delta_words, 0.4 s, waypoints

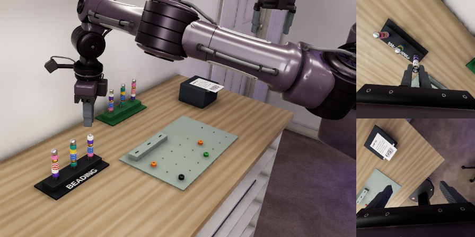R 347 300 1258, 0 100 0, 97 0 24, 110. L -180 483 848, 0 100 0, -3 0 100, 14. Base. Camera 1509, 5 47 88, 99 -11 0

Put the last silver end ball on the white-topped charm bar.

R right 0 L right 2 down 10 away 1 tipaway 0 close 14 B500500500
